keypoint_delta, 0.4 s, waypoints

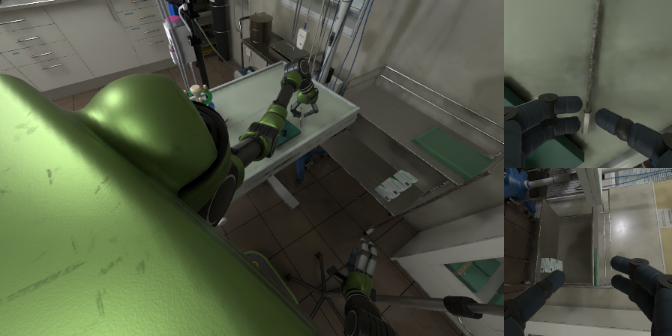R 340 615 103, 46 17 87, 8 -99 15, 49, tips 0 -34 145, 12 33 146, -12 33 146. L 246 613 708, 0 100 -1, 99 0 -17, 12, tips 0 15 129, 12 -14 130, -12 -14 130. Base. Head 52 57. Camera 642, 0 84 55, 100 0 0

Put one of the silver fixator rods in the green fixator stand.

R500500500t500500500i500500500m500500500 L497507469508501500492501502t500504500i500496500m500496500 B500500500
